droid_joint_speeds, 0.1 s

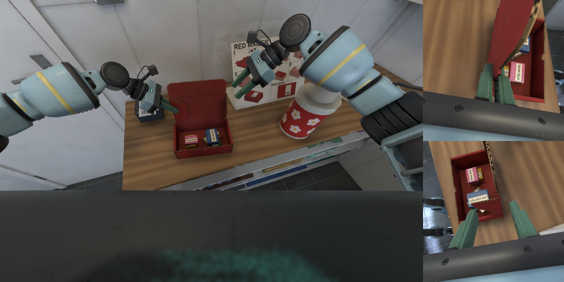R joints 97 30 -66 75 105 -80 -56, 579 -91 232, -6 63 -77, 99 12 3, 50. L joints 100 46 -89 88 118 -52 -55, 557 142 158, 9 -70 -71, -99 -12 0, 5. Torso joints 454. Base. Head 0 57. Camera 154 -1 556, 54 0 -84, 0 -100 0

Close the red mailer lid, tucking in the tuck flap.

[0.68, -0.53, -0.33, -0.25, -0.51, -0.44, 0.44, 0.55, -0.02, -0.03, -0.01, -0.03, 0.00, 0.01, 0.00, 0.96, 0.007, 0.000, 0.000, 0.00, 0.00, 0.00]
